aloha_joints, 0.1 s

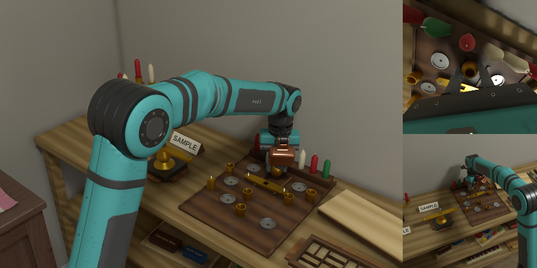R joints -5 18 94 0 68 143, 811 66 40, 0 0 -100, 66 -75 0, 37. Camera -80 -537 782, 60 62 -51, 71 -70 -2
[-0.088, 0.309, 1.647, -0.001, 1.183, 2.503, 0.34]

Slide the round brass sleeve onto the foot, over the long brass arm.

[-0.128, 0.264, 1.645, -0.002, 1.230, 2.522, 0.00]
